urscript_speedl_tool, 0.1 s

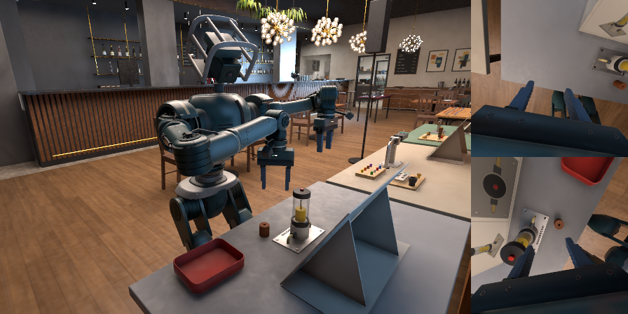R 121 329 778, 1 100 -2, -98 1 21, 62. L 351 271 1020, 0 100 -1, -72 0 -70, 60. Base. Camera 512, -1 29 96, 100 2 0

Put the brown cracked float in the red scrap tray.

speedl(in_tool([-0.007, 0.048, 0.016, 0.01, 0.01, -1.89]), a=5) # right
rq_move(111) # right
speedl(in_tool([0.000, 0.000, 0.000, 0.00, 0.00, 0.00]), a=5) # left
rq_move(116) # left
set_base([0.000, 0.000, 0.00])
